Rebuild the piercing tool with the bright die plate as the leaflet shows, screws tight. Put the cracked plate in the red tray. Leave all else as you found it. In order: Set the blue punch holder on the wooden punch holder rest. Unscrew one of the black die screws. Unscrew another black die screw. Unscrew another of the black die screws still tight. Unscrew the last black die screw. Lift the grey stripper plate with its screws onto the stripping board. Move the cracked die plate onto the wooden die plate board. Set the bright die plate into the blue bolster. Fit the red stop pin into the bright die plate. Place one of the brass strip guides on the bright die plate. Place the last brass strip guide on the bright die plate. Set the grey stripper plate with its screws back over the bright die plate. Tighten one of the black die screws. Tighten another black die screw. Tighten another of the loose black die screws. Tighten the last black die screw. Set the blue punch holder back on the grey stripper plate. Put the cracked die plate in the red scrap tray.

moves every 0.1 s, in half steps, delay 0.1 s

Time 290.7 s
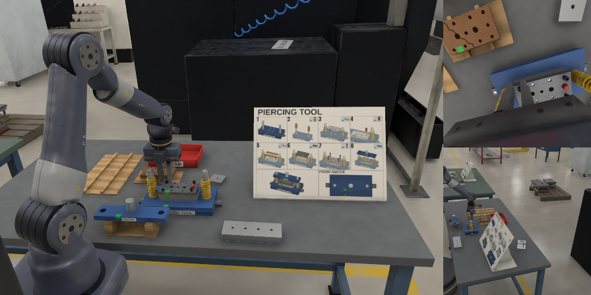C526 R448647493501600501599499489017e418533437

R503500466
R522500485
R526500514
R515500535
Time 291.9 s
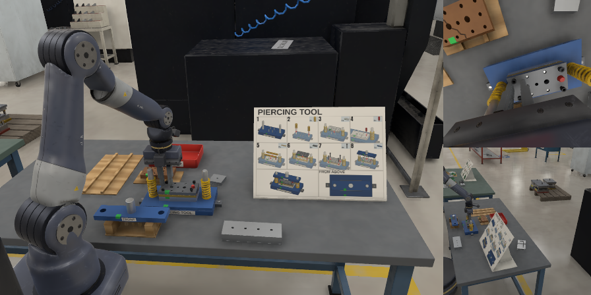C526 R450647490499600500599501489017e419533436

R497498534
R480498515
R474500484
R483500463
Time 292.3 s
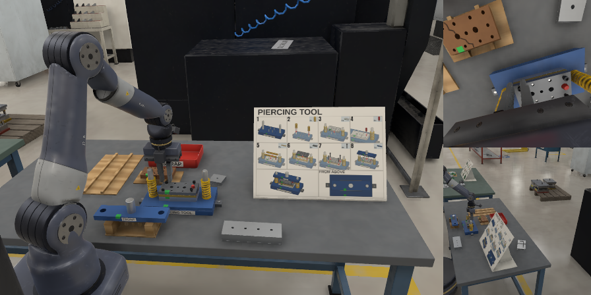C526 R448647493501600501599499489017e418533437

R503500464
R521498483
R526498514
R517500537
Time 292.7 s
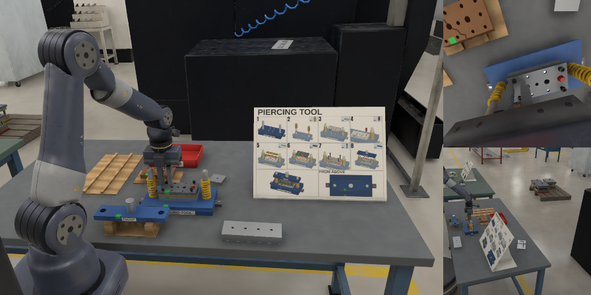C526 R450647490499600500599501489017e419533435

R497500536
R480500515
R474500484
R483498463
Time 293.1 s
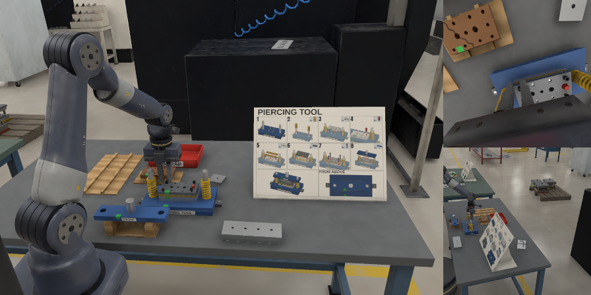C526 R448647494501600501599499489017e418533437

R501498464
R521498481
R527500512
R515500535
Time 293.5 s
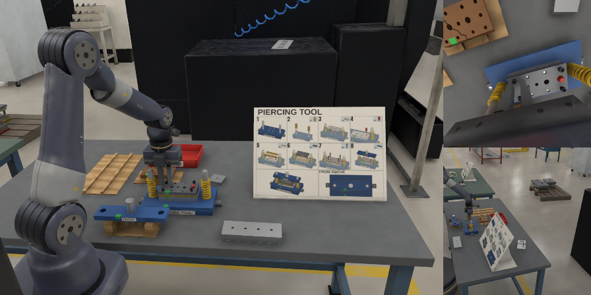C526 R450647490500600500599500489017e419533435

R497500534
R479500519
R474500484
R483500463
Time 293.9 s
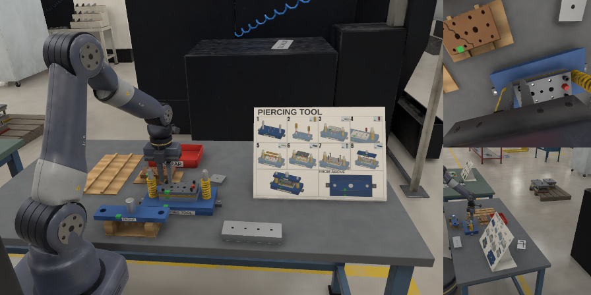C526 R448647494501600501599499489017e418533437

R504502462
R523500483
R527500512
R517500535
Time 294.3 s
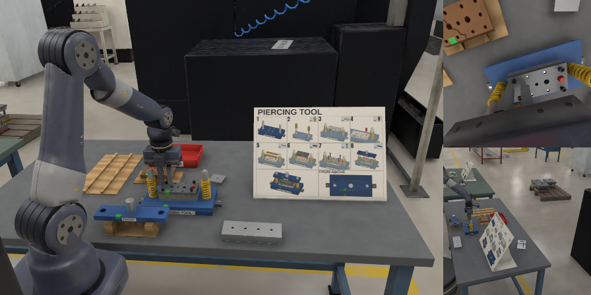C526 R449647489500600500599500489017e419532434

R505500533
R495500518
R495498505
hold
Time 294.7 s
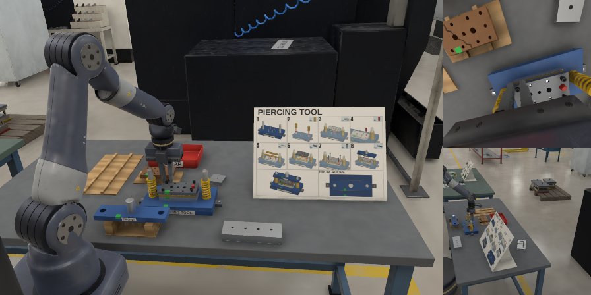C526 R449647494500600500599500488014e420534438

R498500500
hold
hold
hold
R500498488
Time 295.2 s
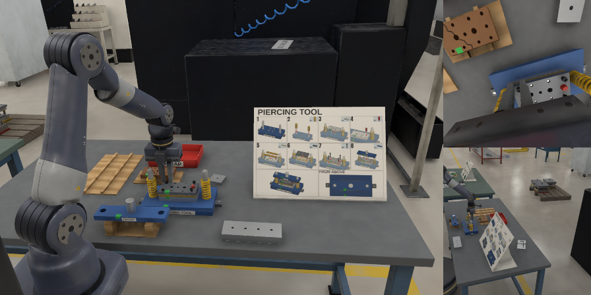C526 R449647495500600500599500488014e419534438

R499498480500500500486
R498500484
hold
R499500494
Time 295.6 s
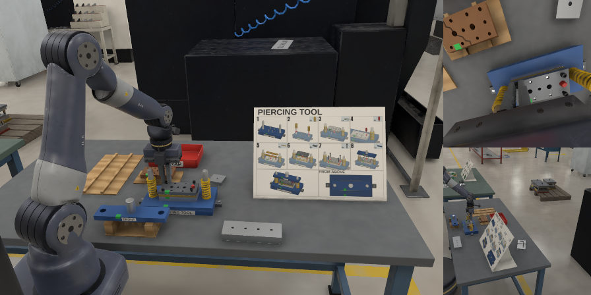C526 R449647492500600501599500488008e419533436

R499500494498506500500
R499500494498534500500
R499500494498564502500
R499500494500580502500
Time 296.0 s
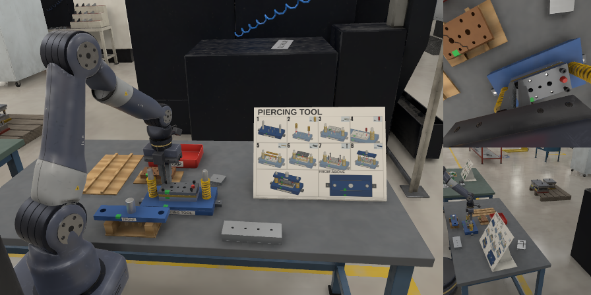C526 R449647492501600501594500465009e419533436

R499500496500578500500
R499500496498548500500
R498500498500518502510
R498500498500504502505
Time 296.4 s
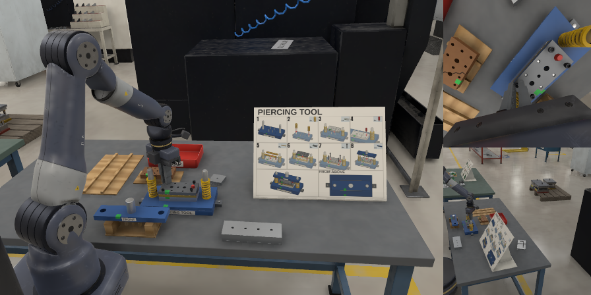C526 R449647492500600500575500434014e419533436

hold
hold
R500500500500494500500
R500500500500466500500
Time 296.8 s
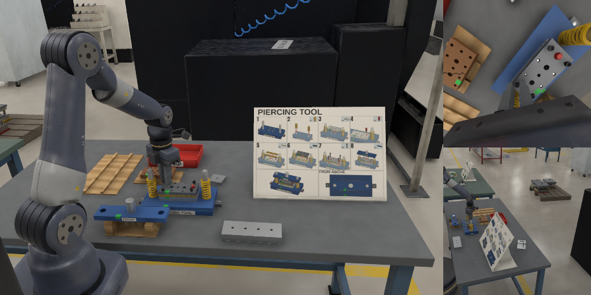C526 R449647492500600500576500435014e419533436

R500500498500436500500
R500500498500422500500
R500498498500424500500
R500498500500452500500
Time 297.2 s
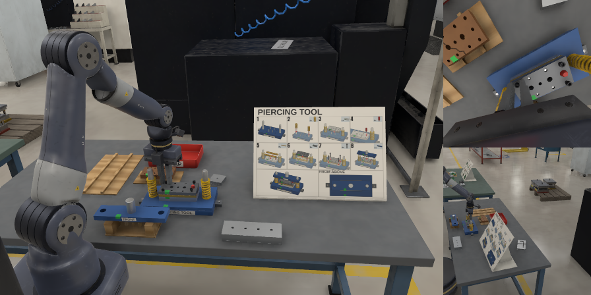C526 R449647492500600500598500481014e419533436

R500498500500482500486
hold
hold
hold
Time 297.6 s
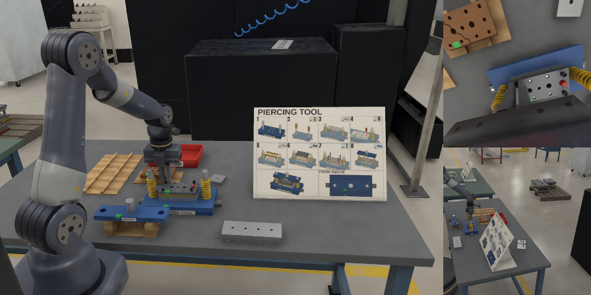C526 R449647492500600500599500489008e419533436

R500500498502506500500
R500500498502534500500
R500500498500564500500
R500500498498580500500
R500500500500576500500
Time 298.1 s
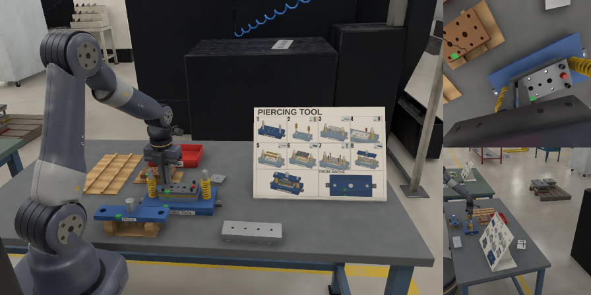C526 R449647492500600500591500458009e419533436

R500500500500550500500
R500500500500518500511
hold
hold
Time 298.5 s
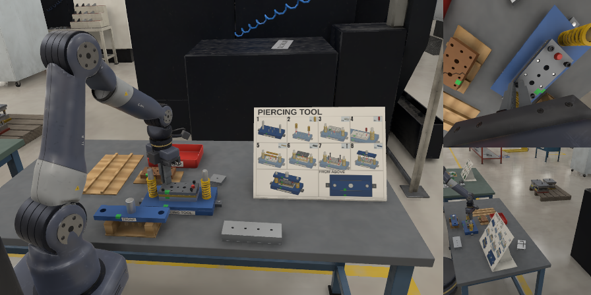C526 R449647492500600500575500433016e419533436

R500500498
R500496498
R500476498
R502454498500498500500
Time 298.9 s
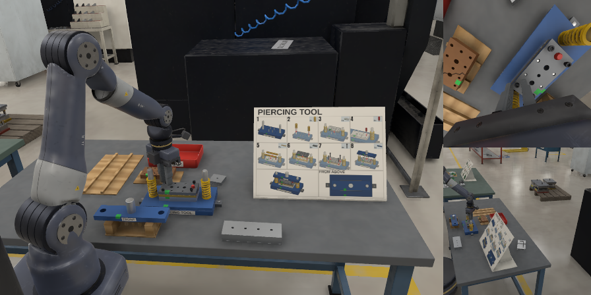C526 R449646492500600500575500434020e418532435

R512446498500490500500
R525452498500480500500
R543476494500468500500
R562500493500456500500
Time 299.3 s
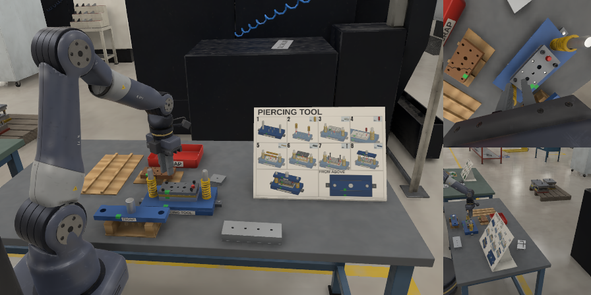C526 R452636491500600500581500442020e418531431

R570514492500448500500
R568518492500448500500
R558526492500454500500
R545538495500464500500
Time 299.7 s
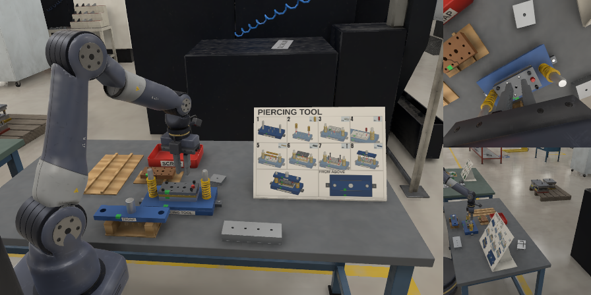C526 R467639490500600500597500475020e426534435

R527538496500478498500
R510532498500492498494
R500518498
hold
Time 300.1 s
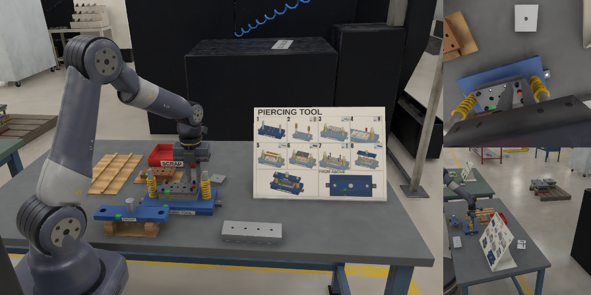C526 R472647489500600500599500489014e430537438

hold
hold
hold
R487500490
R480500483
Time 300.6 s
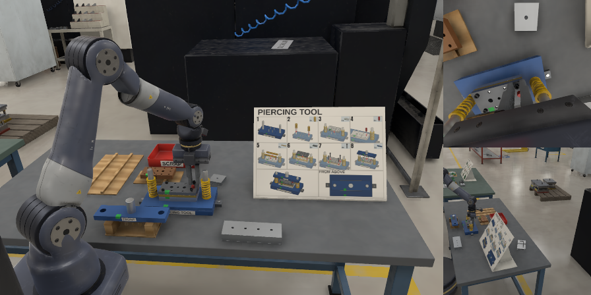C526 R471647488500600500599500489015e429536437

R500498484
R522498491
R526500516
R517500535
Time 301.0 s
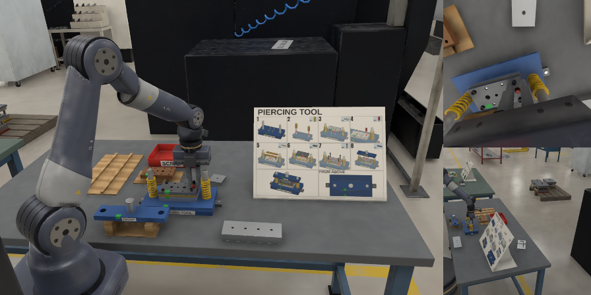C526 R472647488499600500599501489017e430537438

R497500532
R478498513
R474498484
R483498463
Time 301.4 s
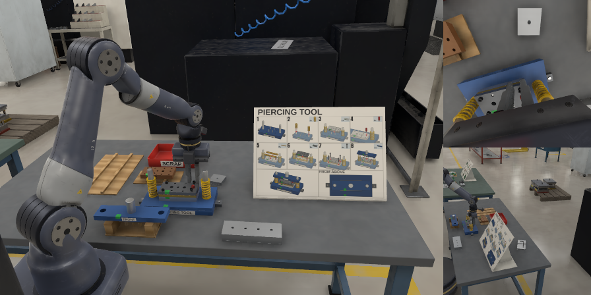C526 R471647491501600501599499489017e429536438

R501500464
R521500483
R526498514
R517500535
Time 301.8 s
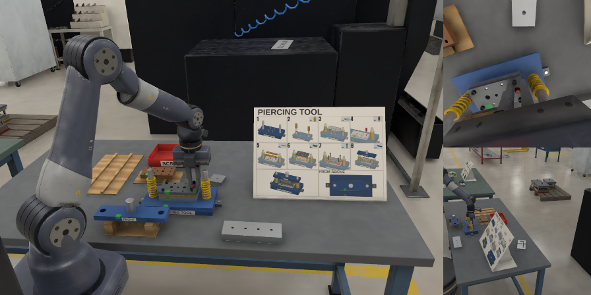C526 R472647487499600500599501489017e430536438

R497500534
R480498515
R474498484
R483498463
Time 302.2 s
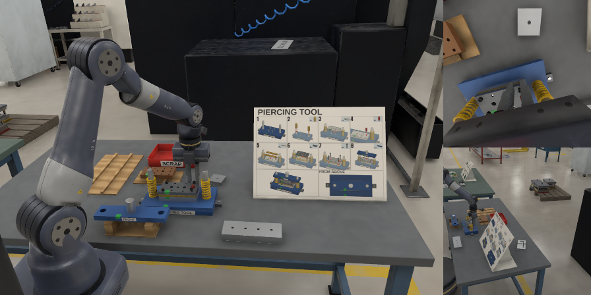C526 R471647491501600500599499489017e429536438

R501500464
R521500483
R526500514
R517500535
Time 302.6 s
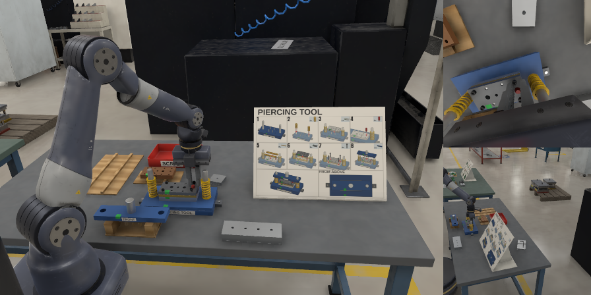C526 R472647488499600500599501489017e430537438

R497498532
R478498513
R474498484
R483500463
